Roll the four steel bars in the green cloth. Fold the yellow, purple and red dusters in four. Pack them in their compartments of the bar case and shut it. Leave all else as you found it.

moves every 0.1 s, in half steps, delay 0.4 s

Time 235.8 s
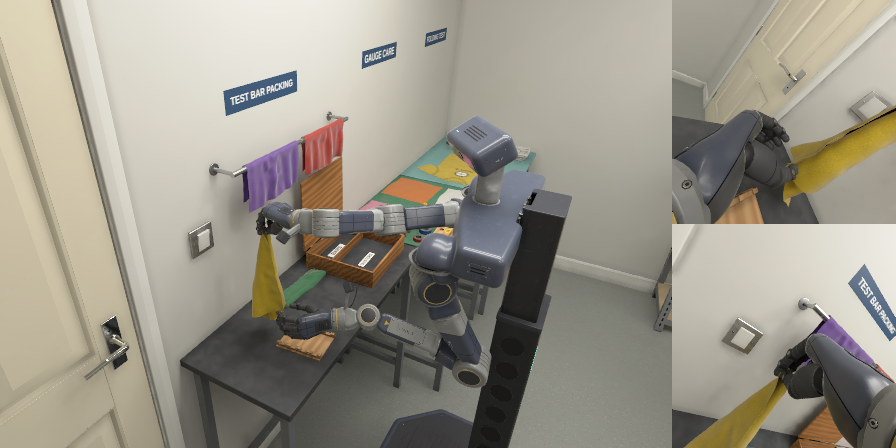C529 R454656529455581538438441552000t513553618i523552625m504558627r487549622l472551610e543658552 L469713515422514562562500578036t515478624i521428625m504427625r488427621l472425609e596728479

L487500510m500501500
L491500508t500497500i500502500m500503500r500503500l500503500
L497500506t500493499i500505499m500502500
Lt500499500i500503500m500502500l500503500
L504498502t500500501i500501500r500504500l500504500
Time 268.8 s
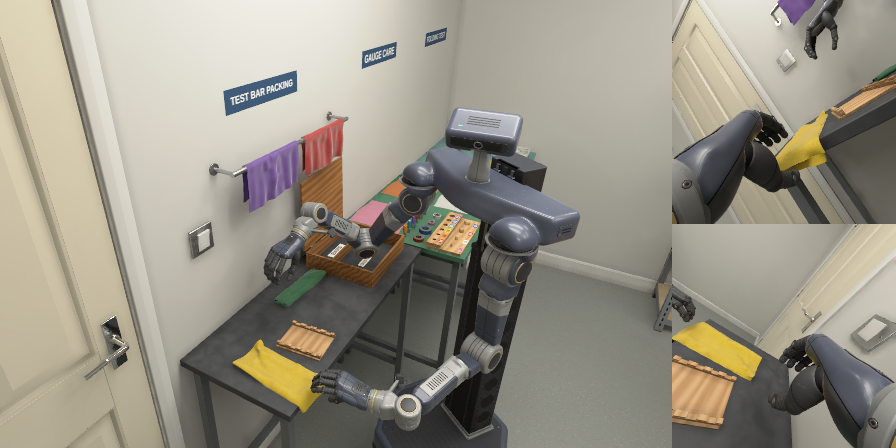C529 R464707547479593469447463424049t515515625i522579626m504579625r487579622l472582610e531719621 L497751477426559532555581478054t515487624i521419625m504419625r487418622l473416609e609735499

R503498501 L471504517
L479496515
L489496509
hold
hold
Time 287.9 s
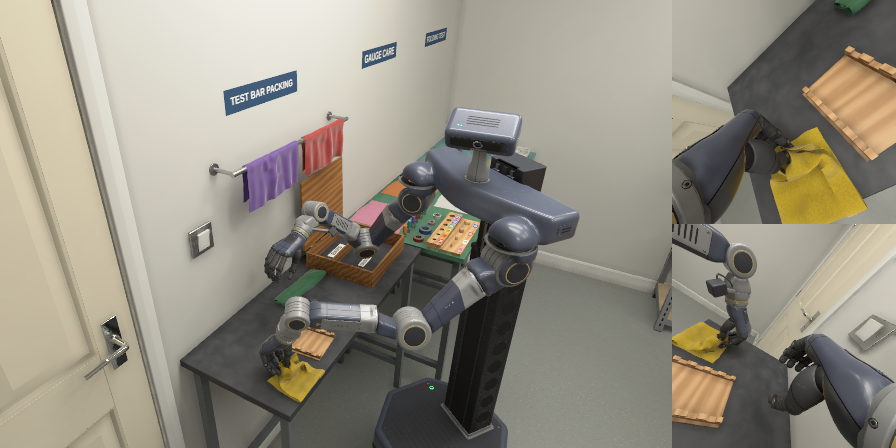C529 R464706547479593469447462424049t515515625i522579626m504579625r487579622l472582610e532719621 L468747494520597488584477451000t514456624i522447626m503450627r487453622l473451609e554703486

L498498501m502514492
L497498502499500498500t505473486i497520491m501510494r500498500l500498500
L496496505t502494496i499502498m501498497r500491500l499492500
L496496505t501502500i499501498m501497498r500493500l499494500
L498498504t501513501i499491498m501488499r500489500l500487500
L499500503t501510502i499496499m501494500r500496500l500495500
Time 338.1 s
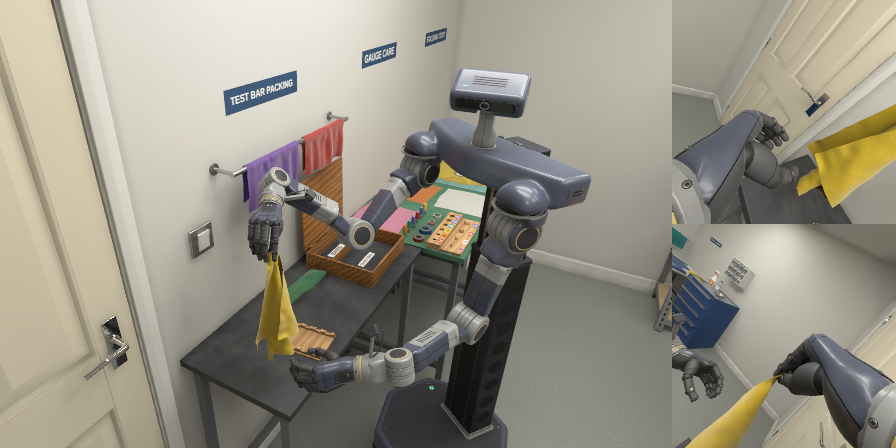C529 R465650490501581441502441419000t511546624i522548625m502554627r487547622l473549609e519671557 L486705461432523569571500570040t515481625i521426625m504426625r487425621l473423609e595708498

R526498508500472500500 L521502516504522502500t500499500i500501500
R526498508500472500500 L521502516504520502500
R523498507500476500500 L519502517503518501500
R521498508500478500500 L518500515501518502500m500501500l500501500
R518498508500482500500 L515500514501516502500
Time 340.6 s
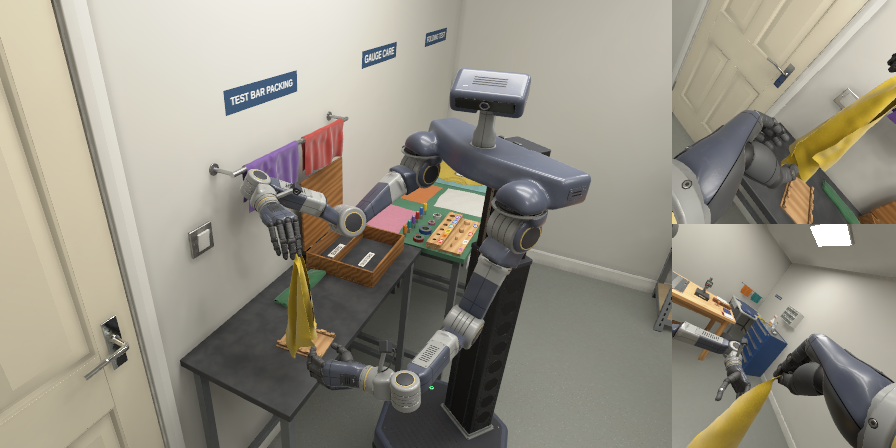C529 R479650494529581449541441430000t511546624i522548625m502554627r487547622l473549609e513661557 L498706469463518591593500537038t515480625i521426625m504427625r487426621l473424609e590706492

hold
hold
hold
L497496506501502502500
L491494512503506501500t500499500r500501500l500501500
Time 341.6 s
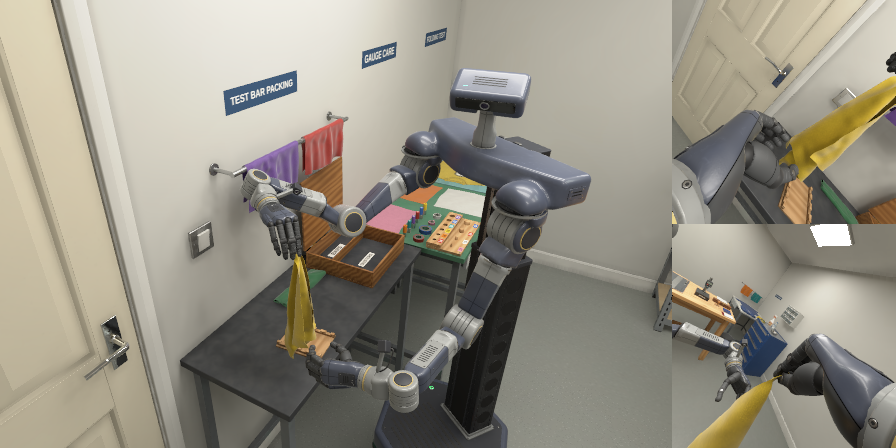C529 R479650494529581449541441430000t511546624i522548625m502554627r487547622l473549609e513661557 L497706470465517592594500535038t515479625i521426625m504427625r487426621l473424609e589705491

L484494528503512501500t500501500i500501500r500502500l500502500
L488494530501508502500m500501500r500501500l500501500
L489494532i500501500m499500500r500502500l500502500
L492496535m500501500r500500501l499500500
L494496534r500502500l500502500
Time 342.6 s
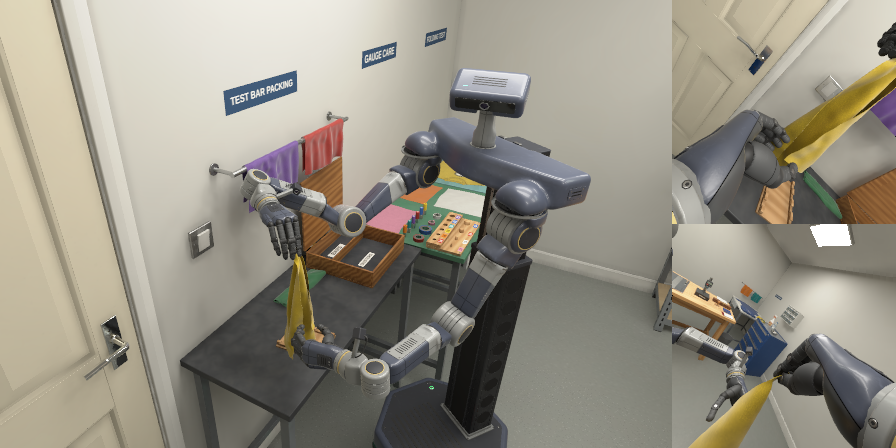C529 R479650494529581449541441430000t511546624i522548625m502554627r487547622l473549609e513661557 L488703485480514597598500521033t515477624i521429626m504429625r488429622l472427609e583703491

L505498504t500498500i500504500m500503500r500503500l500503500
Lt500497500i500503500m500504500r500503500l500503500
L505500501t501493498i500504499m500503499r500504500l500504500
Lt500499500i500503500m500503500r500503500l500503500
L504498502t500499501i500504500m500504500r500505500l500505500
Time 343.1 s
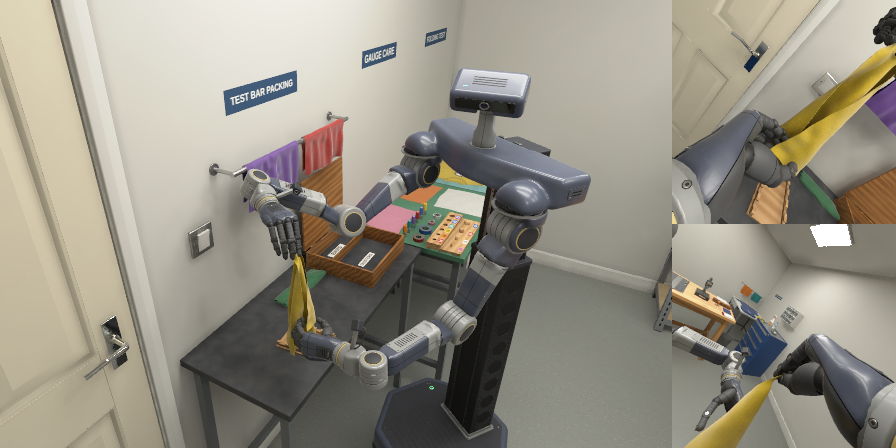C529 R479650494529581449541441430000t511546624i522548625m502554627r487547622l473549609e513661557 L488703490479514597598500521028t515474624i521432625m504431625r488432622l473430609e585704494

L505498501t499501502
Lt500498501i500504500m500504500r500505500l500505500
L505498501t500495500i500504500m500504500r500504500l500504500
Lt500494499i500504500m500504500r500505500l500505500
L504498502t500494500i500505500m500505500r500505500l500505500
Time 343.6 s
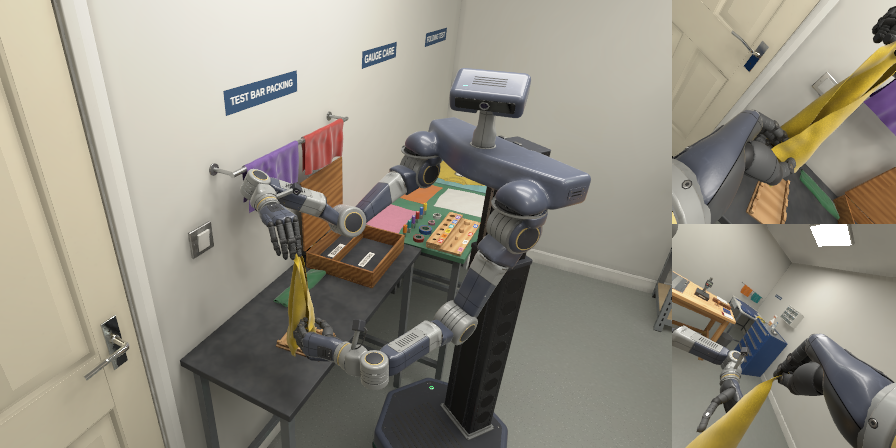C529 R479650494529581449541441430000t511546624i522548625m502554627r487547622l473549609e513661557 L489703491479514597598500521019t515470624i521437625m504436625r488437622l473435609e585704494

L504498502t500495500i500505500m500505500r500505500l500505500
Lt500496500i500505500m500505500r500505500l500505500
Lt500495500i500505500m500505500r500505500l500505500
Lt500495500i500505500m500505500r500505500l500505500
Lt500494500i500506499m500505500r500504500l500504500
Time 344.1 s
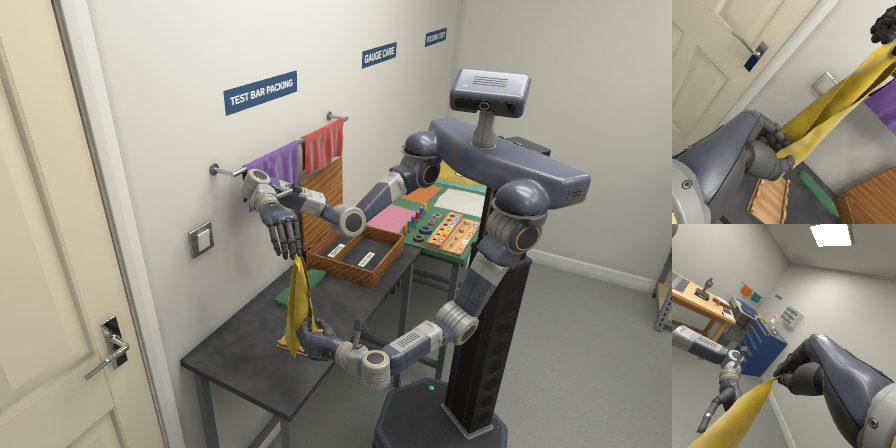C529 R479650494529581449541441430000t511546624i522548625m502554627r487547622l473549609e513661557 L489703491479514597598500521006t515464624i521443625m504442625r487444622l472442609e586704494

Lt500493499m500505500
Lt500490497i499507498m500502499
Lt502475490i498515494m500506497
Lt505462480i497523489m501509494
Lt506458477i496524488m501511494
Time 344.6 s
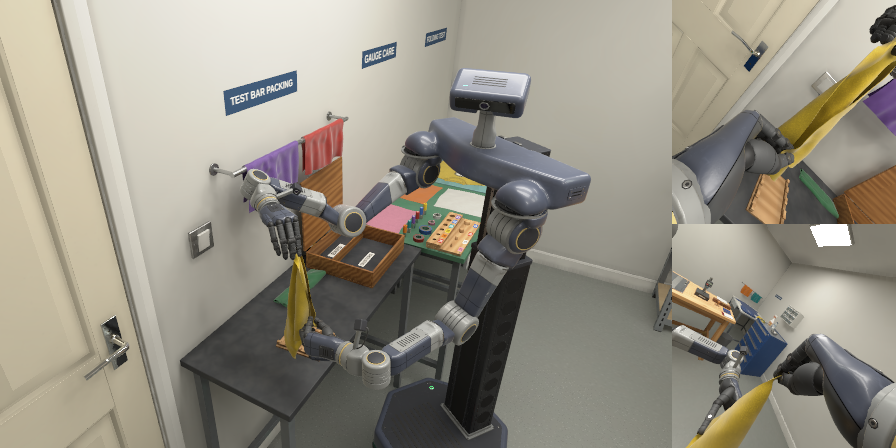C529 R479650494529581449541441430000t511546624i522548625m502554627r487547622l473549609e513661557 L490703491479514597598500521000t515461626i522448626m504450625r487452622l472450609e586705495

hold
Lt507462478
hold
Lm500512493
hold
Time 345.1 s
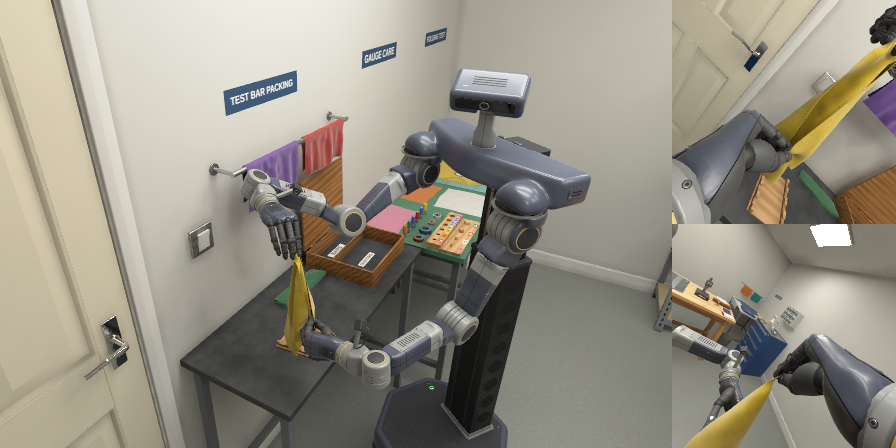C529 R479650494529581449541441430000t511546624i522548625m502554627r487547622l473549609e513661557 L489703491479514597598500521000t513456624i522450625m505451625r487453622l472451609e586704495

hold
Li496523488
Lt509465480
hold
hold
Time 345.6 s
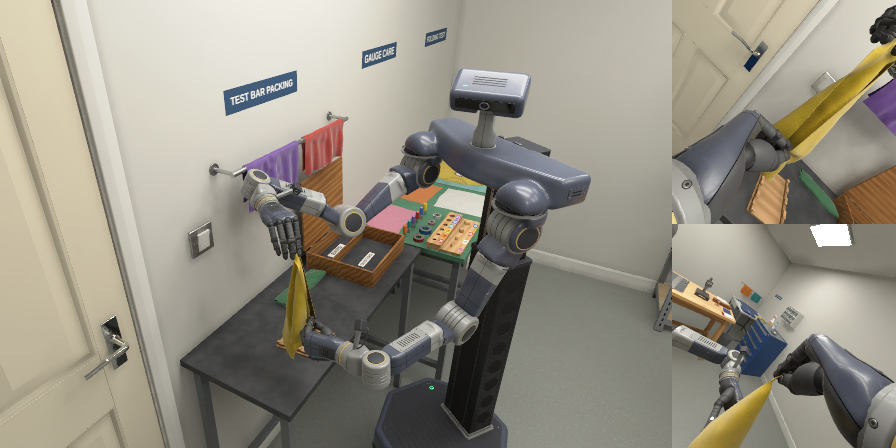C529 R479650494529581449541441430000t511546624i522548625m502554627r487547622l473549609e513661557 L489703491479514597598500521000t511453623i522451625m501449626r487453622l472451609e586704495

hold
hold
hold
hold
hold
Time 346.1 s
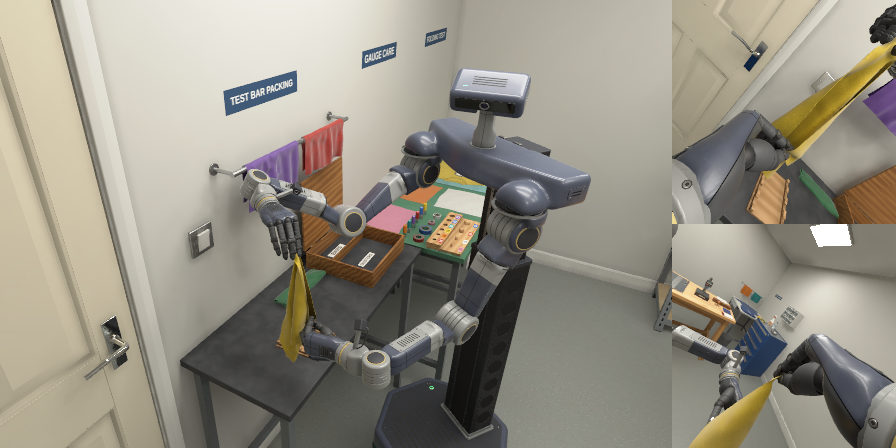C529 R479650494529581449541441430000t511546624i522548625m502554627r487547622l473549609e513661557 L489703491479514597598500521000t511452623i522451625m501449626r487453622l472451609e586704495

hold
hold
hold
hold
hold
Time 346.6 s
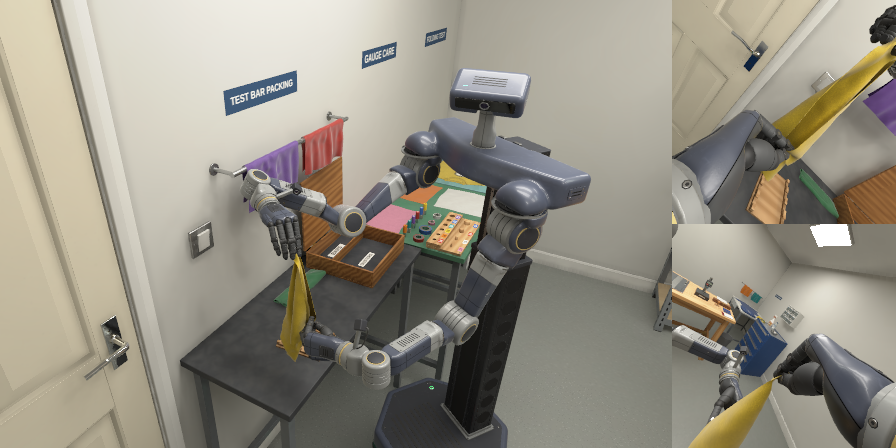C529 R479650494529581449541441430000t511546624i522548625m502554627r487547622l473549609e513661557 L489703491479514597598500521000t511452623i522450625m501449626r487453622l472451609e586704495

hold
hold
R502500503500502500500 L504496502497498499500
R500502507500504500500 L505494504495496499500
R498502508500506500500 L505492504490496499500
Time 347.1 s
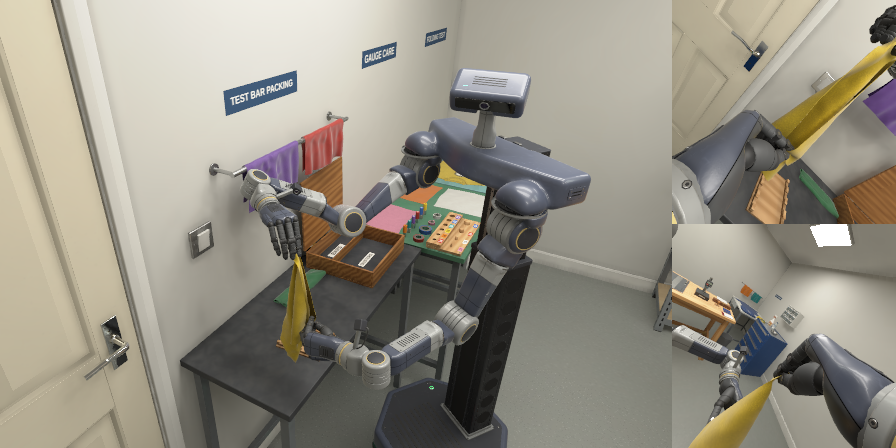C529 R479650494529581449541441430000t511546624i522548625m502554627r487547622l473549609e513661557 L489703491479514597598500521000t511452623i522450625m501449626r487453622l472451609e586704495

R494500510500510500500 L505492504488494500500
R494500513502512499500 L505490504487492498500
R490500515502512499500 L508490505486492499500
R489500516500514500500 L508488505483492498500
R490502518500516500500 L508488505483490498500
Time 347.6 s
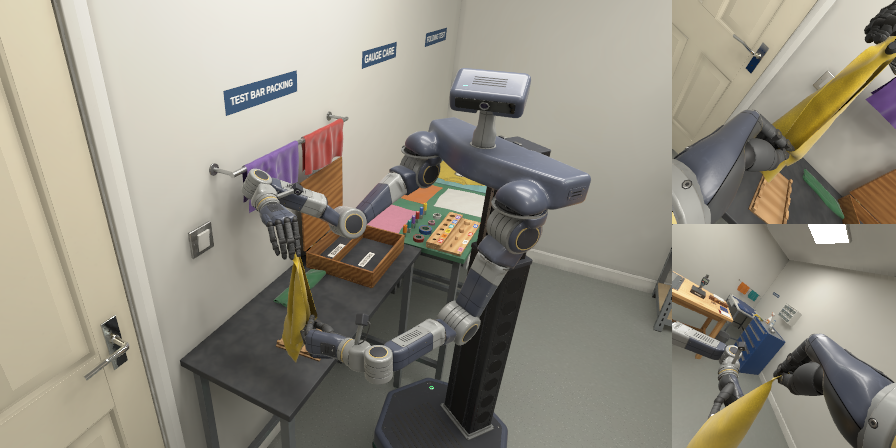C529 R478651495527581448538441428000t511546624i522548625m502554627r487547622l473549609e513662558 L490702491477519595597501523000t511452623i522450625m501449626r487453622l472451609e587705495

R490502518500516500500 L508488505483490498500
R489502516500514500500 L509488504481492499500
R489504516500514500500 L509488504481492499500
R487504517500516500500 L508488505483490498500
R487504517500516500500 L508488505483490498500
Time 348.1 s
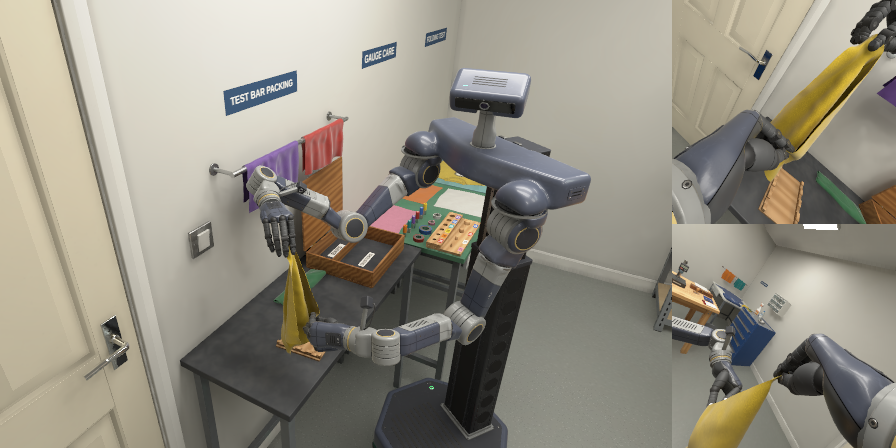C529 R474651498521581445528442424000t511546624i522548625m502554627r487547622l473549609e514667559 L491700492469533589595503531000t511451623i522450626m501449626r487453622l472451609e592707497

R489504516500514500500 L509488504483490498500
R489506516501514502500 L509488504483490498500
R489506516501516502500 L508488505480492498500
R489506516500516500500 L508486505480492498500t509470482
R487508517502516499500 L509486504483490498500
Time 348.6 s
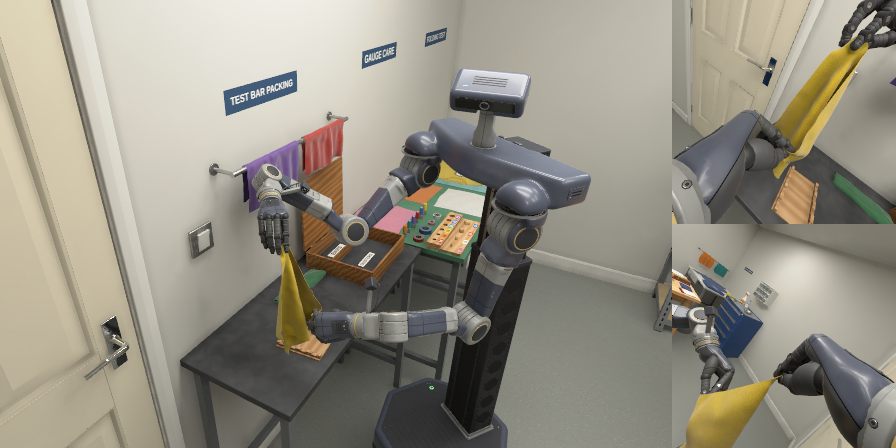C529 R470652502513581443516442421000t511546624i522548625m502554627r487547622l473549609e516671561 L493697492463548579592508539000t511449622i523449626m501449626r487453622l472451609e596708499

R487508517502516499500 L510488506483490498500
R489510516500514500500 L510488506481490499500
R489510516500514500500 L508486505481492499500
R487510517500516500500 L508486505483492498500
R487512517501516502500e512512500 L508486505483490498500t508476485i497516491
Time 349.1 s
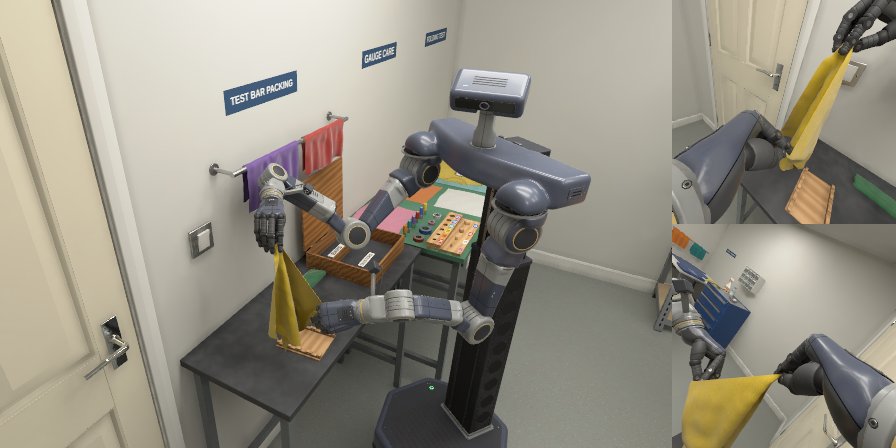C529 R466655507504582443505442418000t511546623i522548625m502554627r487547622l473549609e517675563 L494695492457561566588513545000t510448621i522454624m501447627r487453622l472451609e599709500

R489512516501516502500 L508488505482490497500t508477485
R490514515500516500500 L508486505482490497500
R490516515500514500500t509535479 L507486508481490499500
R490516515502514499500 L507486508481492499500
R490516515502516499500 L506488506483492498500
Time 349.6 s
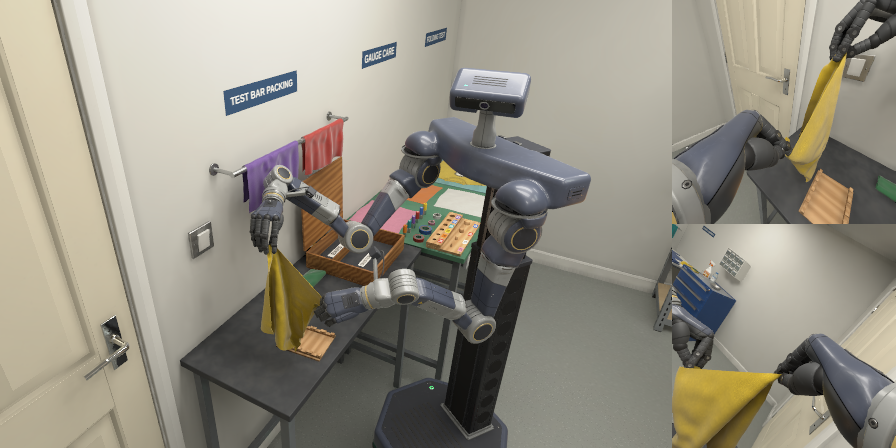C529 R461658511496582443493443418000t511546623i522549625m502554627r487547622l473549609e520679565 L496692493453572551584520550000t511442619i521457623m501448627r487453622l472451609e600709501

R492516514500516500500 L506486506483490498500
R492516514501516502500 L504488507481490499500t508479486
R491516512501516502500 L504488507480490498500
R493518511500514500500 L502488508482490497500
R493520511500514500500 L502488508483492498500
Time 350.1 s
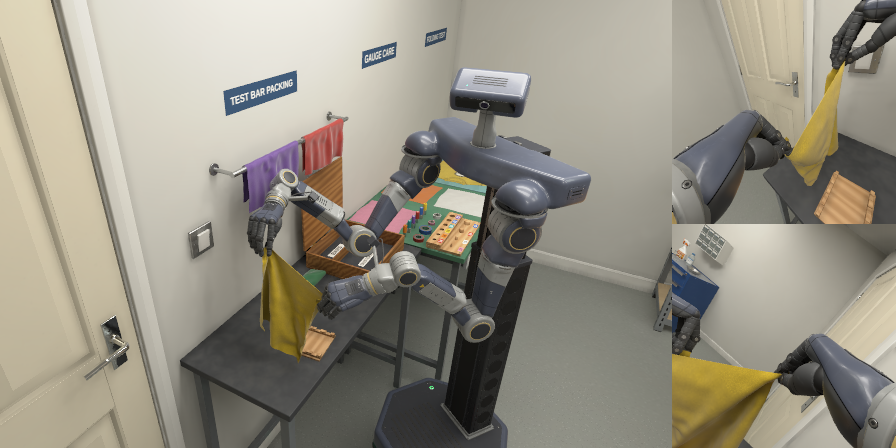C529 R458663515488582444481443420000t511547623i522549625m502554627r487547622l473549609e523684566 L497689493451580533580527553000t511441618i521457623m501448627r487453622l472451609e600709502

R494518513500516500500 L502490508483492498500
R494518513500516500500 L502490508483490498500t508480487
R495518512500516500500 L502490511481490499500
R494518510502516499500 L502490511481490499500
R494518510503514501500 L501490509482490497500
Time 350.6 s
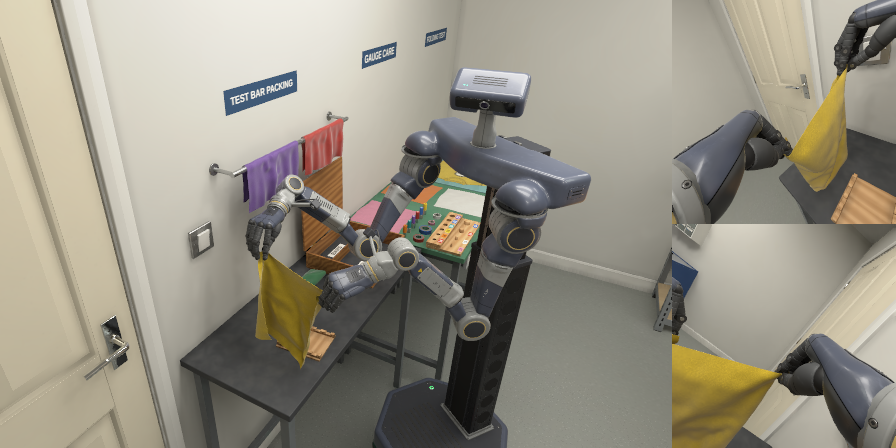C529 R454668518480582447470443423000t511547623i522549625m502554627r487547622l473549609e528689568 L497686495450585514576535555000t511440618i521457623m501448627r487453622l472451609e598708503

R494518510501514502500 L500492507482492497500
R495520512500516500500 L501494509481492499500
R495518512500516500500 L501494509481490499500
R496518509500514500500 L501492509483490498500
R496516509500514500500 L499494510483492498500
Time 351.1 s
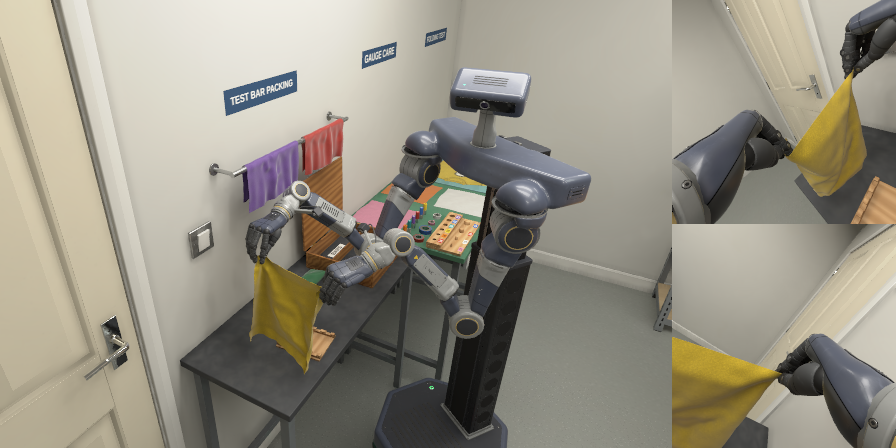C529 R452673521473583451460444428000t511547623i522549625m502554627r487547622l473549609e533693569 L497684496451587495571543555000t511440618i521457623m501448627r487453622l472451609e595708504

R497514511501514502500 L499496510483492498500
R498514508501512502500 L500496507486492499500
R497512506500510500500 L500496504487494498500
R499508505500508500500 L502498503492494498500
R499506505500508500500 L504498502493496500500
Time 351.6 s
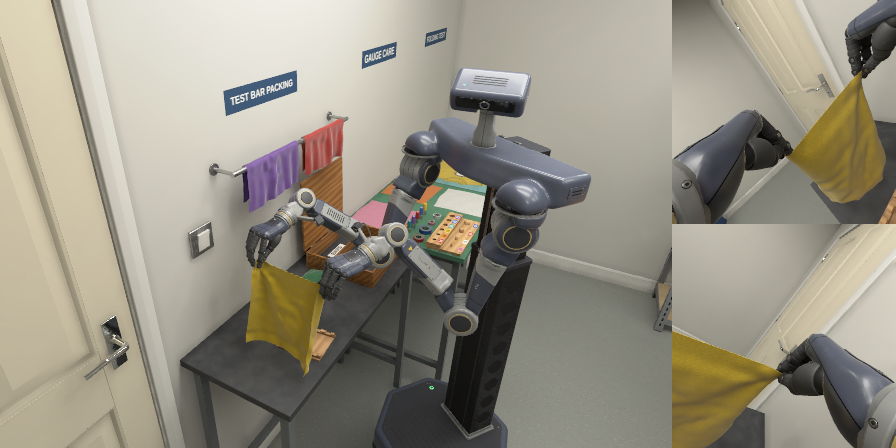C529 R450679524467583455450444434000t511547623i522549625m502554627r487547622l473549609e538697571 L496682498454585476568552552000t511440618i521457623m501448627r487453622l472451609e592707506

R499502503
hold
hold
hold
Lt503516507i500495502m503501499r500498500l500499500
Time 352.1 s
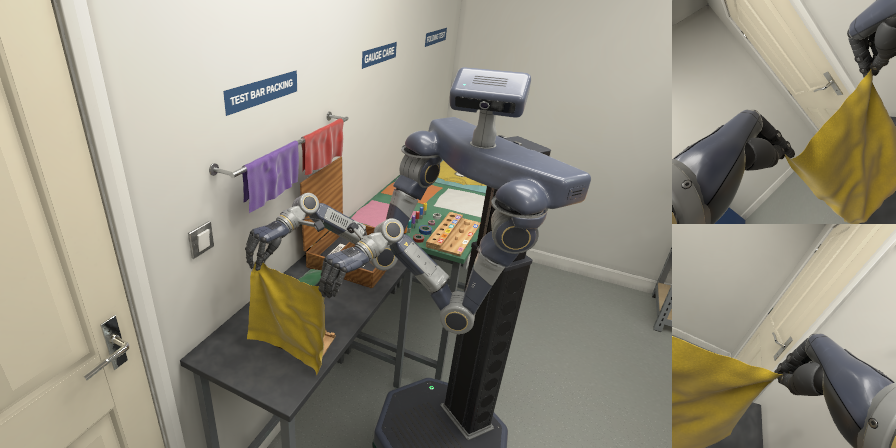C529 R448682526463583458444444438000t511547623i522549625m502554627r487547622l473549609e541699572 L496681498456583465566556551000t512440618i521457623m501448626r487453622l472451609e591706507

Lt503517507i500493503r500496500l500496500
L503498498t503516506
Li500497500
Lt501514506i500497500
Lt501513506i501497499
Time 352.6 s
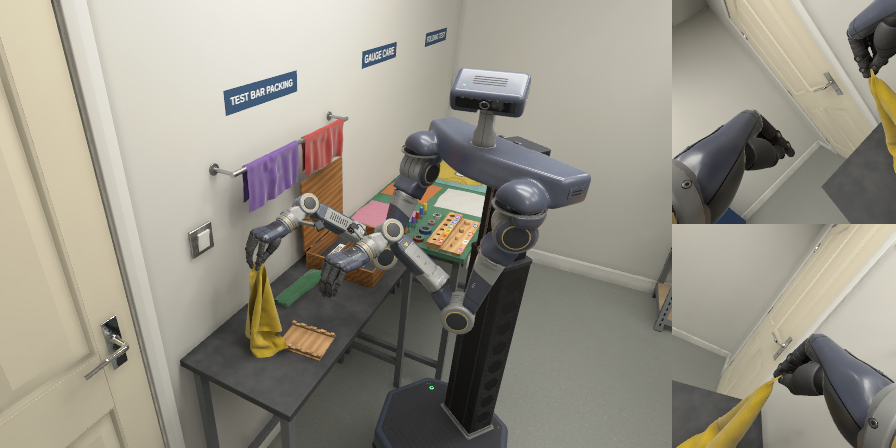C529 R448682526463583458444444438000t511547623i522549625m502554627r487547622l473549609e541699572 L496682498456583465566556551000t512442619i521454624m502448627r487452622l473451609e591706507

R502498499 Lt501514506m501502499
Lt500516505i501497498
Li501495499
Lt499516505i502494501m500502499
Li502494502
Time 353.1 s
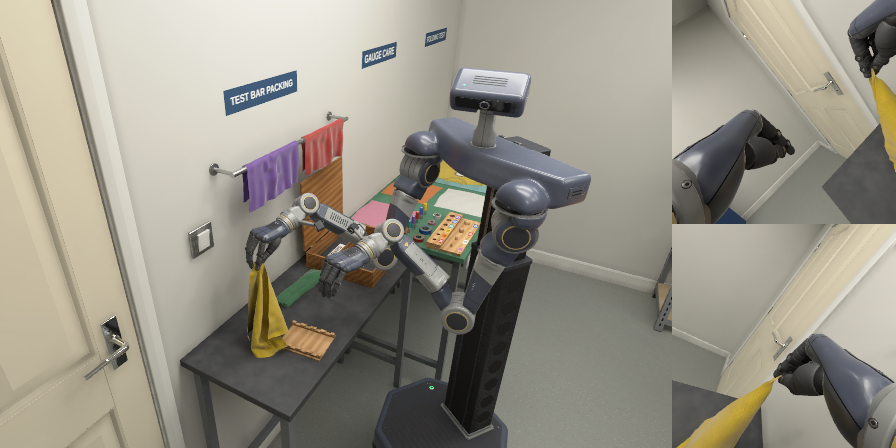C529 R448681526463583458444444438000t511547623i522549625m502554627r487547622l473549609e541699571 L496681498456583465566556551000t513442621i522453624m503447627r487449622l472447609e591706507

Lt498515504i503495503
hold
Lt497515504
Lt497510504i502497501m501503498
Lm501502499
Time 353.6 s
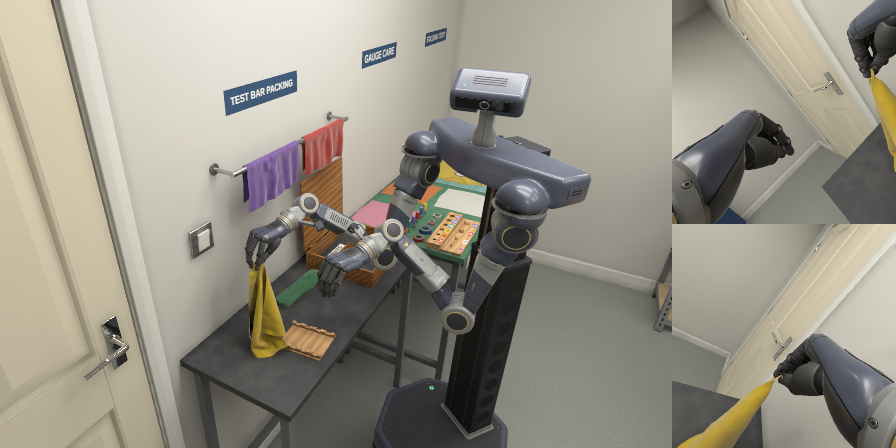C529 R448681526463583458444444438000t511547623i522549625m502554627r487547622l473549609e541699571 L496681498456583465566556551000t513443621i522454620m502447627r487449622l472447609e591706507

hold
Lt496509504i502497502
hold
Lt495514504i502496502m500501499
hold
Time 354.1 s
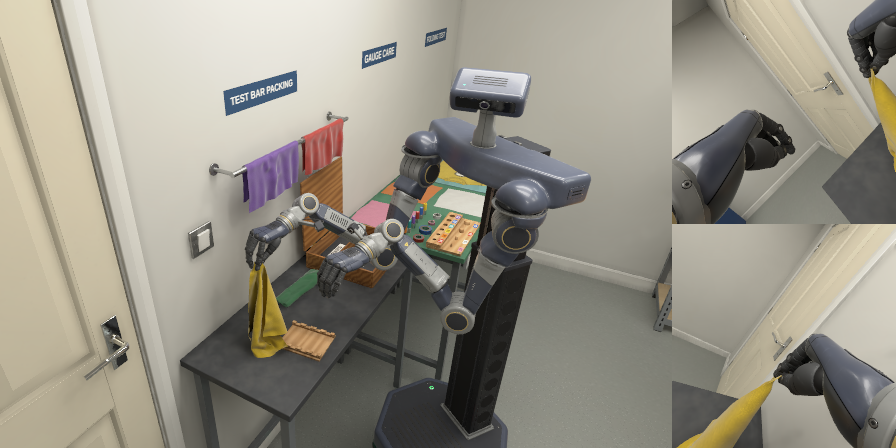C529 R448681526463583458444444438000t511547623i522549625m502554627r487547622l473549609e541699571 L496681498456583465566556551000t514445621i524453621m503448627r487449622l472447609e591706507

hold
hold
hold
hold
hold
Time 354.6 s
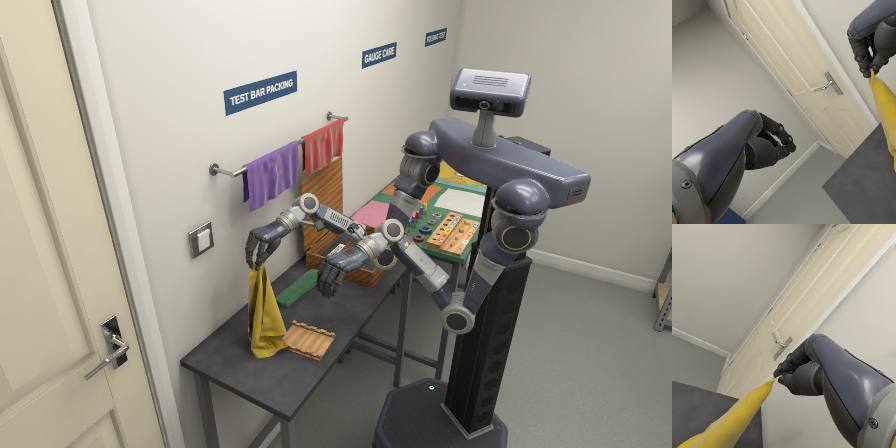C529 R448681526463583458444444438000t511547623i522549625m502554627r487547622l473549609e541699571 L496681498456583465566556551000t514448623i526450623m503449626r487449622l472447609e591706507

hold
Li500499500m500499500
Lt496510502
hold
Lt497505501i500502499m499500500
R504496500 L502500499
R504482495500496500500 L503504494505502501500
R503466489500492500500 L505506485510504501500
R503450485501488502500 L507508477515506503500t497508502i499502499m500498500r500498500l500498500
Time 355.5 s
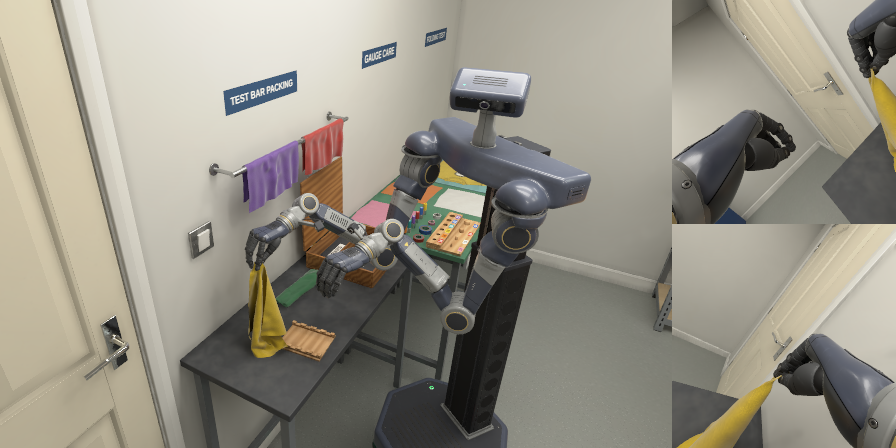C529 R448681526463583458444444438000t511547623i522549625m502554627r487547622l473549609e541699571 L496681498456583465566556551000t514450622i526449623m503449626r487449622l472447609e591706507

R505440481499486503500 L508512470520510502500t497511503i499498500m500496501r500497500l500497500
R506434478498482501500 L508514465523512503500t497517503i500491501m499491501r500493500l500493500
R507434477498480501500 L508516465524510505500t497513503i500493502m499495501r500496500l500496500
R510442478498480501500e462460478 L508516465524510505500t500511500i500491501m500491501r500493500l500494500
R511454480498480501500 L508514465525512504500t501503500i499497501m500498500r500497500l500498500
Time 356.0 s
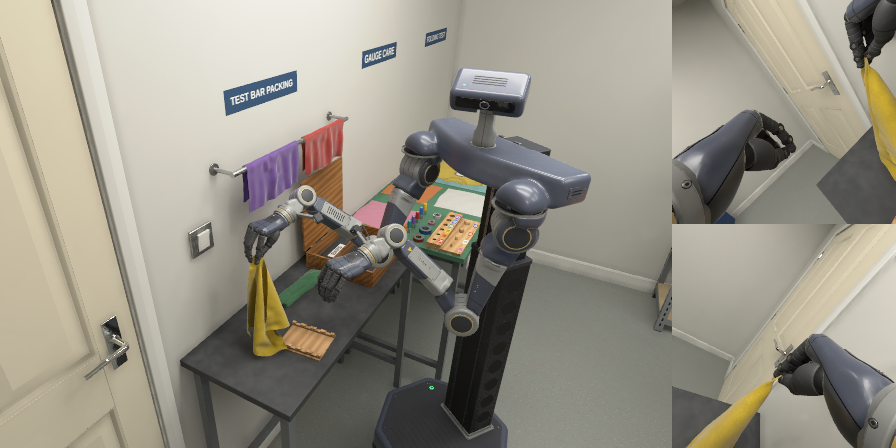C529 R449673523465583456449444435000t511547623i522549625m502554627r487547622l473549609e537696569 L497683495454585475567552553000t513450623i526452622m502449626r487448622l473446609e593707505

R514466480498480501500 L509516467525512504500t502505500i498494501m501493501r500495500l500495500
R513476483500480500500 L507514468524512505500t502502500i497497501m501498499r500498500l500497500
R516482484500478500500 L504516472525512504500t502504500i498495501m501495500r500496500l500495500
R518482483498478501500 L504516475525512504500t501501499i498499500m501500498r500498500l500498500
R518484483497478499500 L504516475525512504500t501504499i499496500m501497499r500496500l500496500
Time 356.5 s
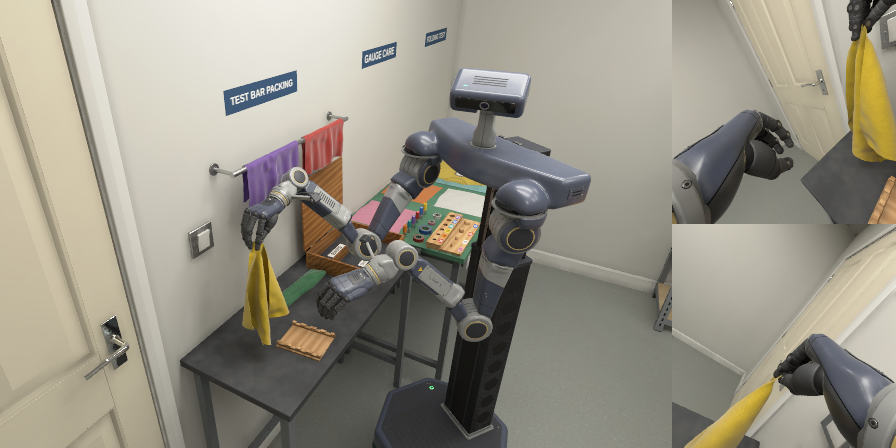C529 R451659517474582449462443427000t511547623i522549625m502554627r487547622l473549609e526686564 L498688486450586500571542556011t511467625i525441624m501439627r487440622l473439609e600709502

R518484483498478501500 L505514476525512504500t501502499i499498500m501499499r500498500l500498500
R519486482500478500500 L502514480524512505500t501504500i500496501m501496500r500496500l500496500
R522488482500478500500 L502514483524512505500t501503500r500497500
R520490483498478501500 L502514483525512504500i499498500m501498499
R520490483497480499500 L500512484525512504500t501502500i499498500m500499499r500498500l500498500
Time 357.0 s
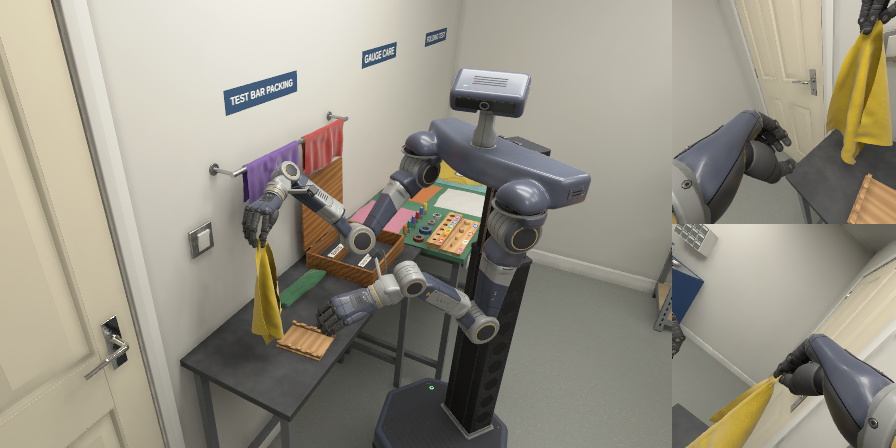C529 R455654512485582444478442421000t511547623i522549625m502555628r487547622l473549609e521680563 L499692480448582526577531557021t514471624i522436625m503435626r487435622l473433609e603709501

R522492482500480500500 L501514486525512504500
R522492482500478500500 L500514484525510504500m500499500
R523494484500478500500 L501514486524512502500r500499500
R521494485498478501500 L499514487524512502500t500501500i500499500m500499500l500499500
R523498484498478501500 L497512488524512505500m500499500
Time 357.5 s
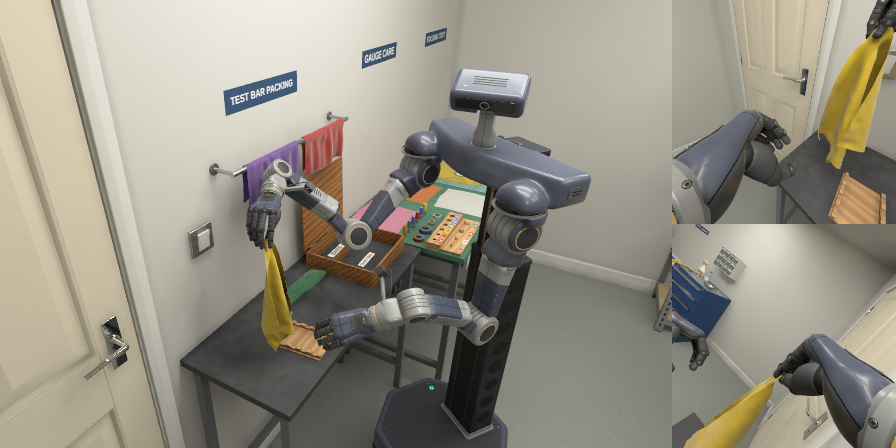C529 R461651506496581442494442419000t511548623i522549625m502555628r487547622l473549609e518676562 L499696476450571550582521553028t515475624i521432625m504432625r487431622l473429609e601709499

R523498484499478498500 L499514487524512505500t500502500i500499500m500498500r500499500l500499500
R524498486499478498500 L500514488525512504500t500501500i500499500m500499500
R524496486500478500500 L501514490525510504500t500501500i500499500m500499500r500499500l500499500
R523496484500478500500 L499512491524510502500t500501500i500499500r500499500
R523498484500478500500 L499512494524512502500i500499500m500499500r500499500l499498500
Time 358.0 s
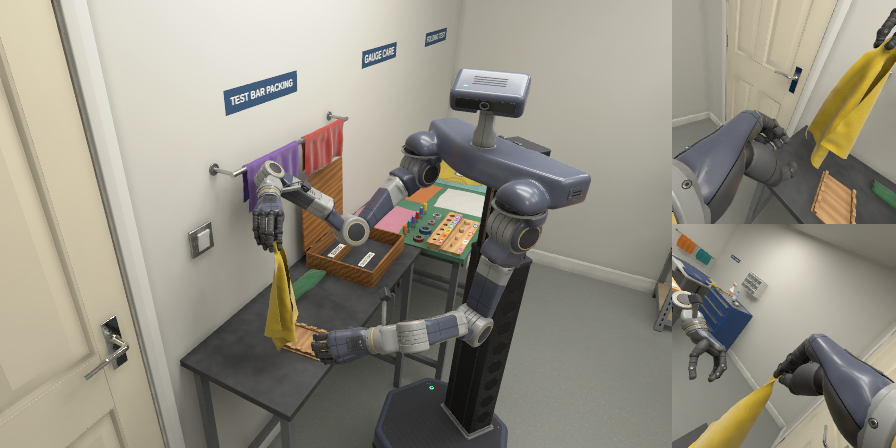C529 R467651502508581442511441420000t511547623i522548625m502556628r487547622l473549609e516671561 L498700472454555570587512548030t515476624i521431625m504431625r487430622l473428609e597708497

R524498486500478500500 L499512494525512504500t500501500i500499500
R524498486500480500500 L500512493524512505500t500501500i500499500m500499500r500499500
R524498486500480500500 L500510496521510504500t500501500
R523498489500482500500 L501508497520510502500
R518498492500486500500 L500506500515508503500
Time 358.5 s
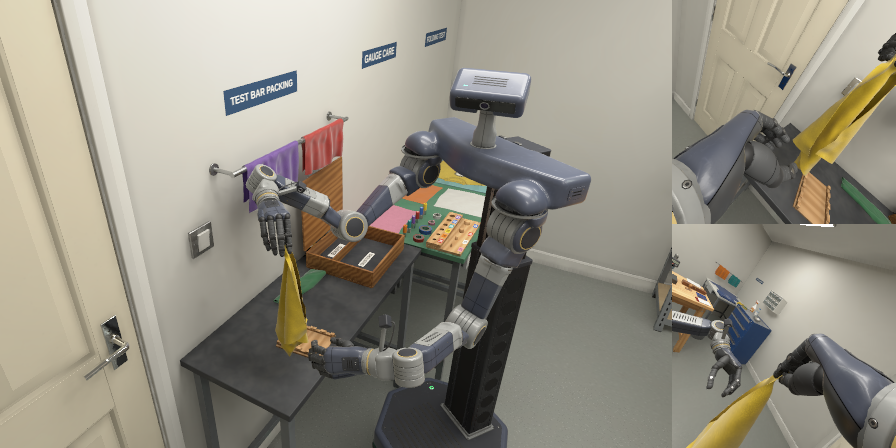C529 R473650497520581445527441424000t511548623i522548625m502556628r487547622l473549609e514666559 L498703470461535586592504540033t515477624i521429625m504429625r487429622l473426609e592706493

R513498495498490501500 L501506502511506503500
R508498498 L501502502507502500500
R505498501500498500500
hold
hold
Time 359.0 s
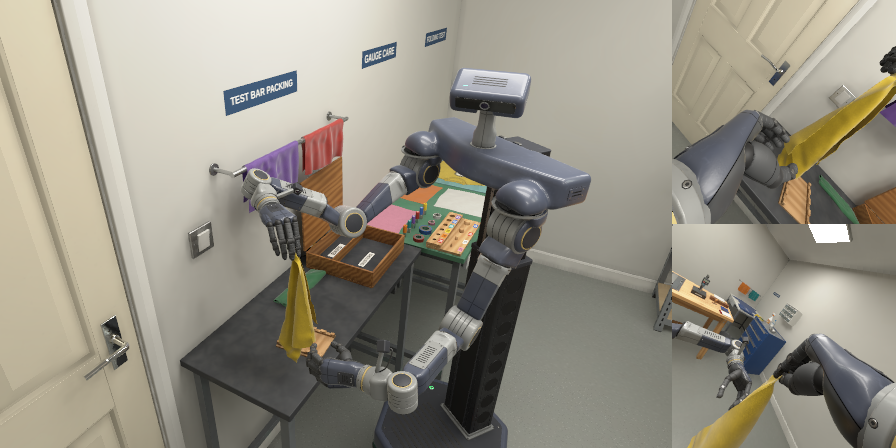C529 R479650493529581449539442429000t511548623i522548625m502556628r487547622l473549609e513661557 L498705469469517593595501532035t515478624i521428625m504428625r487428622l472426609e588704489

hold
hold
R502500503
R500500504 L502500503
hold
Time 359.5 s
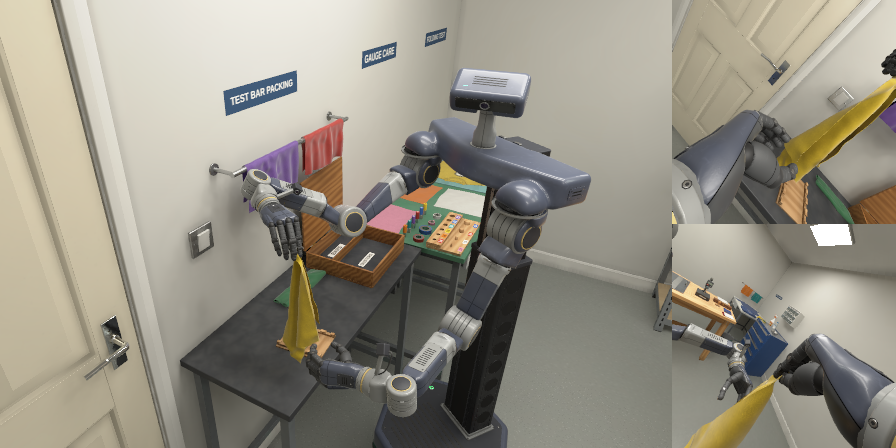C529 R479650493529581449541441430000t511548623i522548625m502556628r487547622l473549609e513661557 L498705469469515594595500531035t515478624i521428625m504428625r487428622l472426609e587704489

hold
L501498502
hold
L501498502
hold
